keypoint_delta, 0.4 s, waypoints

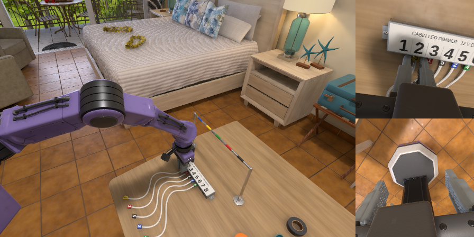R -213 528 -11, 0 100 0, -15 0 -99, 94. L 26 688 522, 0 100 0, 50 0 -87, 14. Base. Camera 715, 1 63 78, 100 -1 0

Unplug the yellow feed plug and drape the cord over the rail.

R500500500 L500510500 B500500500
